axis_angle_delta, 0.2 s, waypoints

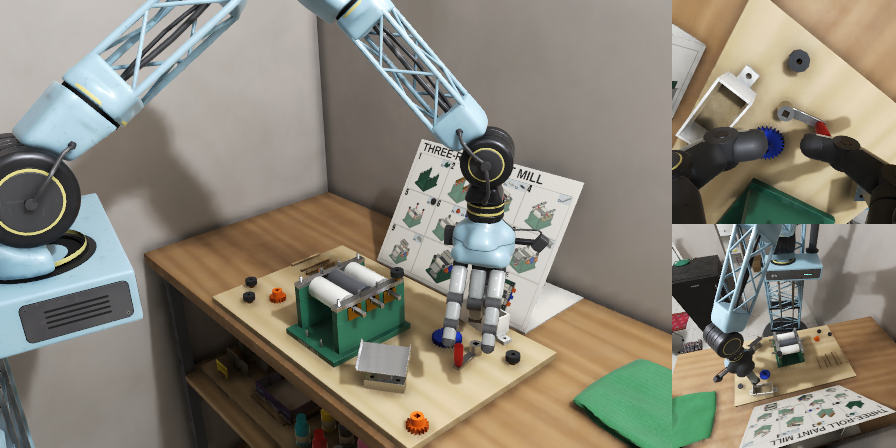R 719 -178 103, -2 0 -100, -73 -69 2, 27, tips 0 -26 158, 30 124 157, 0 24 160, -30 125 157. Base. Camera 84 -971 720, 39 83 -41, 89 -45 -6

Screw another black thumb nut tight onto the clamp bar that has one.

position: 2.0 -3.7 -2.2; rotation: 0.04 -0.28 -0.96 3.6; gripper: 2.6; thumb: 0.0 0.0 0.0; index: 0.0 0.0 0.0; middle: 0.0 0.0 0.0; ring: 0.0 -0.1 0.0
base: 0.0 0.0 0.0
